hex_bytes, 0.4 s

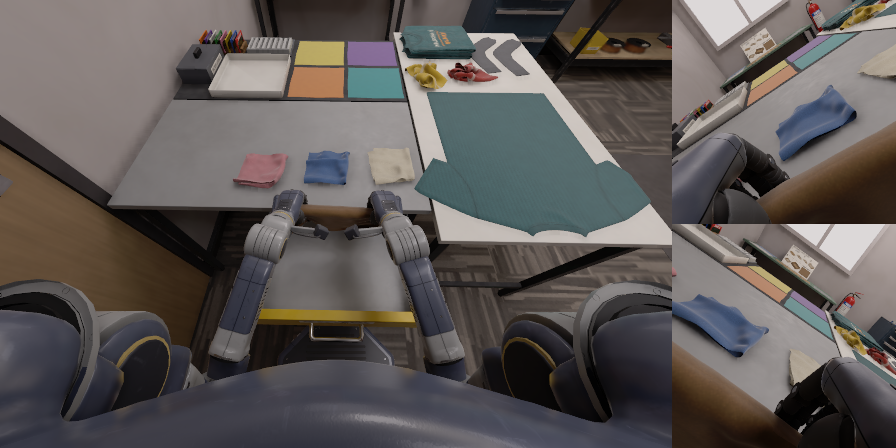R 103 563 365, -10 94 34, 1 -34 94, 18, tips 13 26 125, 21 59 127, 5 59 126, -12 58 121, -27 52 110. L -95 563 367, 11 93 34, -1 34 -94, 18, tips 15 -28 124, 21 -63 126, 4 -59 126, -13 -53 122, -28 -55 109. Base. Head 0 60. Camera 1371, 0 87 50, 100 0 0

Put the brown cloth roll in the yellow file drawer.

7C8712A2B6877FD7D5F938008008008008008008008008008008008008008008007BD8F1A2897E7F5827F88800800800800800800800800800800800800800800800800800800800800
